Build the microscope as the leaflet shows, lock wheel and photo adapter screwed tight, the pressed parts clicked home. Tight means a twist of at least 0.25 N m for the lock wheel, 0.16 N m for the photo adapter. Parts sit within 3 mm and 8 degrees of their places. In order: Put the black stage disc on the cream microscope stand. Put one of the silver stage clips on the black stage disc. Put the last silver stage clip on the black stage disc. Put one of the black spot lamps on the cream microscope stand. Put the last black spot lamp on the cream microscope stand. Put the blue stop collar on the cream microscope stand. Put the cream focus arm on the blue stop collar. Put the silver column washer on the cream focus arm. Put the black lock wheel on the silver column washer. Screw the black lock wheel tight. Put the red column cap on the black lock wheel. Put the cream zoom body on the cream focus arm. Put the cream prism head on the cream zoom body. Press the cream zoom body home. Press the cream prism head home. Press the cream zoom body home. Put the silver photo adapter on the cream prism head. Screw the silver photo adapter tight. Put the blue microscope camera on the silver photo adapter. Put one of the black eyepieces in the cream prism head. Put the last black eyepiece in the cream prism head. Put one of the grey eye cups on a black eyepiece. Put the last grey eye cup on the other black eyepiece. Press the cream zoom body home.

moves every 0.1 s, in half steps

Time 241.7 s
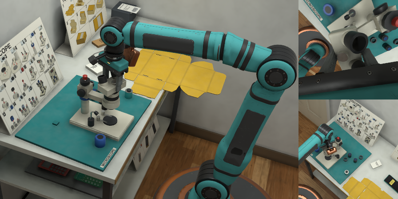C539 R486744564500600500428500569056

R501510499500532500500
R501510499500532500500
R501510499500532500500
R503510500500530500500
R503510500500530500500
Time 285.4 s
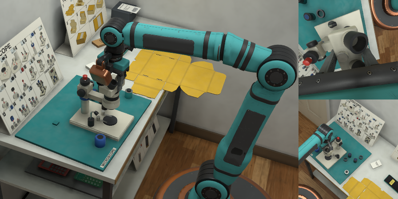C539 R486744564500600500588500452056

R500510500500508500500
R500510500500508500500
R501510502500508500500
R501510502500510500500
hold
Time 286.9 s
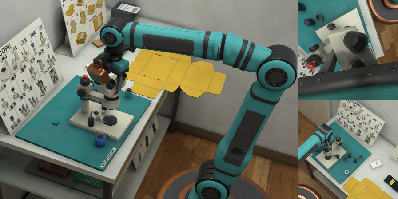C539 R486744564500600500581500441056

R503510500500510500500
hold
R503508500500508500500
hold
hold
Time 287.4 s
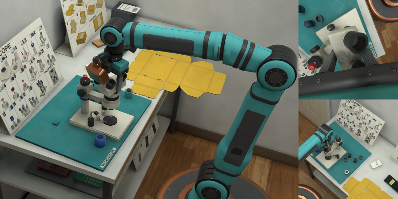C539 R486744564500600500579500438056

hold
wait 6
R502508499500508500500
R502508499500512500500
R502508499500514500500
R502508499499514498500
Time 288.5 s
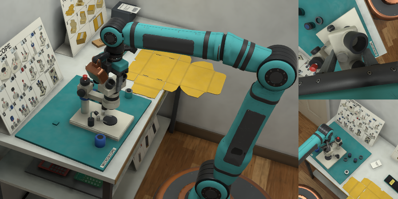C539 R486744564500600500575500434056

R502508499500514500500
R501508501500514500500
R501508501500514500500
R501508501500514500500
R503508500500514500500
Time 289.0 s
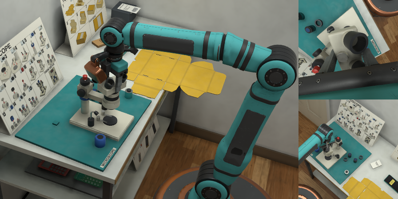C539 R486744564500600500570500428056

R503508500500514500500
R503508500500514500500
R503508500500514500500
R503508500500514500500
R503508500500514500500
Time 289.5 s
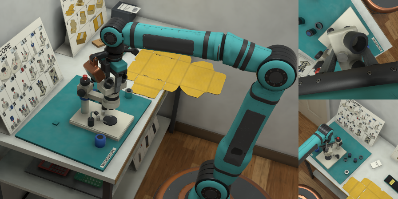C539 R486744564500600500563500423056

R503508500500514500500
R501508498500514500500
R501508498500514500500
R503508500500516500500
R502508501500516500500
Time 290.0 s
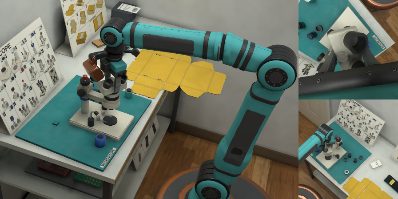C539 R486744564500600500556500417056

R502508501500516500500
R502508501498514499500
R503508499500514500500
R503508499500514500500
R503508499500514500500
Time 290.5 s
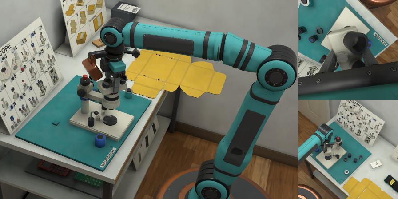C539 R486744564500600500548500413056

R503508499498514499500
R503508499500514500500
R503508499500514500500
R503508499500514500500
R503508499500514500500
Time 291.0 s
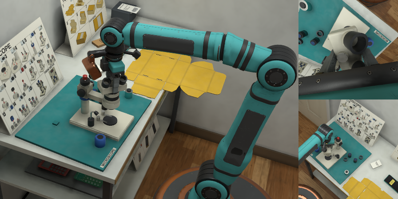C539 R486744564500600500541500409056

R503508499498514499500
R503508499498514499500
R503508499500514500500
R503508499500516500500
R503508499500516500500
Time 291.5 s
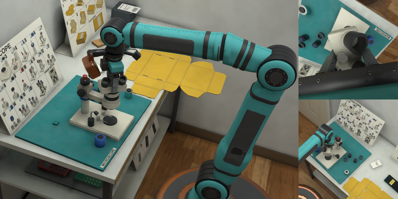C539 R486744564500600500533500406056

R503508499500514500500
R501508498498514499500
hold
hold
hold
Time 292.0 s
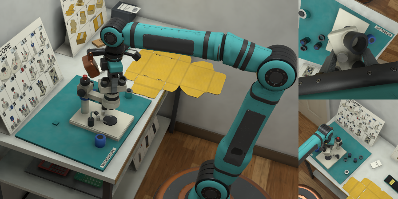C539 R486744564500600500527500404056

hold
R502508499500512500500
R502508499500520500500
R502508499500528500500
R502508499500530500500
R502508500500532500500
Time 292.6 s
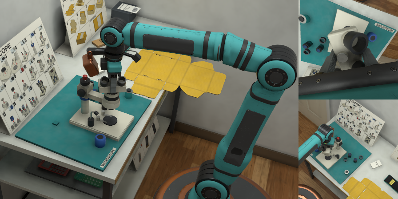C539 R486744564500600500515500401056

R500508500500532500500
R500506500500532500500
R500506500500532500500
R502506500500532500500
R502506500500532500500
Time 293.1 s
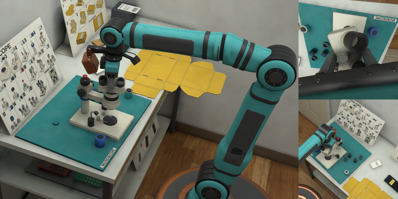C539 R485744564500600500494500400056

R502506500500530500500
R502506500500530500500
R502506500500530500500
R502506500500532500500
R502506500500532500500
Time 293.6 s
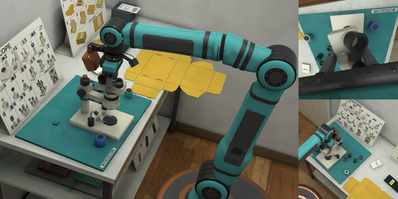C539 R485744564500600500474500404056

R502506499500532500500
R502506499500530500500
R502506499500530500500
R502506499500530500500
R502506499500532500500
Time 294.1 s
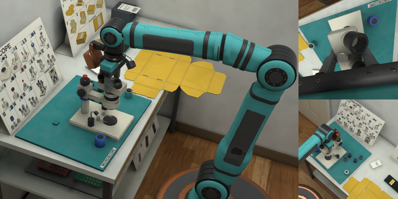C539 R486744564500600500455500411056

R502506499500532500500
R502506499500532500500
R502506499500530500500
R502506499500532500500
R502506499500532500500
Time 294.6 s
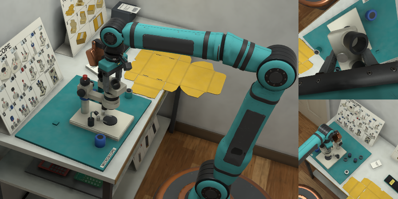C539 R486744564500600500437500423056

R502506499500532500500
R501506499500530500500
R501506499500530500500
R501506499500532500500
R501506498500532500500
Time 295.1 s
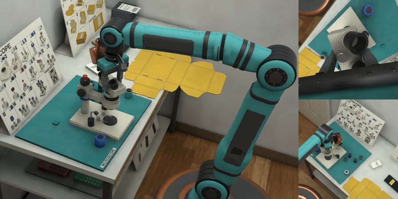C539 R486744564500600500422500437056

R501506498500532500500
R501506498500530500500
R501506498500530500500
R501506498500530500500
R501506498500532500500
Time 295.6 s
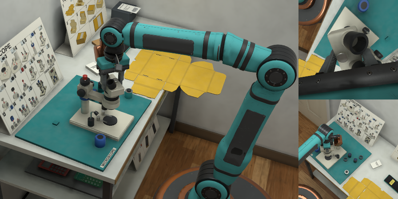C539 R486744564500600500411500454056

R501506498500532500500
R501506498500532500500
R501506498500530500500
R501506498500532500500
R501506498500532500500
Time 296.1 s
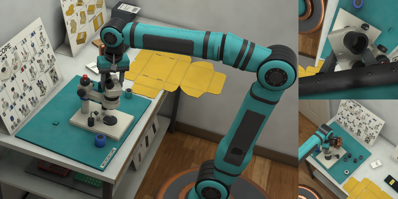C539 R486744564500600500403500474056

R501506498500532500500
R500506498500530500500
R500506498500530500500
R500506498500530500500
R500506498500532500500
